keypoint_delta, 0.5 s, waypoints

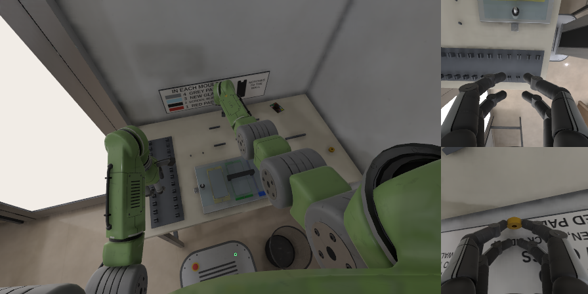R 15 721 735, 0 79 62, -100 0 0, 20, tips 18 -18 146, 18 18 146, -18 12 144, -18 -11 144. L -222 639 250, 0 100 0, 25 0 -97, 28, tips 18 22 147, 18 -22 146, -18 -22 146, -18 22 146. Base. Head -15 58. Camera 804, 0 85 53, 100 0 0

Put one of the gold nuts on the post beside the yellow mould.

R500480501483499500514499500t500505498i500493498m500500500r500499501 L500480500501499496498499505t500499500i500499500m500500500r500500500 B500500500
